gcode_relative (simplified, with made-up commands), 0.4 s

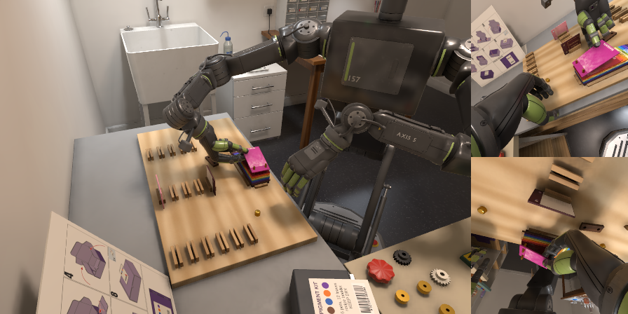R 388 -269 95, -54 83 -18, -5 -24 -97, 0, tips 15 39 125, 23 54 125, 7 53 125, -10 43 55, -22 42 51. L 430 -89 88, -9 -11 -99, -80 61 0, 35, tips 15 -22 125, 21 -71 125, 4 -72 126, -12 -73 122, -27 -75 109. Base. Camera 1046 66 618, -71 -39 -59, -48 88 0

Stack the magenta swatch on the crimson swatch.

T1 G91 G1 X0.0 Y0.0 Z0.0 A0.0 B0.0 C0.0 S14.1
T1 M100 (thumb) 0.6 -8.0 0.5
T1 M100 (index) 0.3 8.7 0.3
T1 M100 (middle) 0.2 9.8 0.5
T1 M100 (ring) 0.1 -4.3 3.2
T1 M100 (little) 0.6 -3.0 3.0
T2 G91 G1 X0.0 Y0.0 Z0.0 A0.0 B0.0 C0.0 S35.1
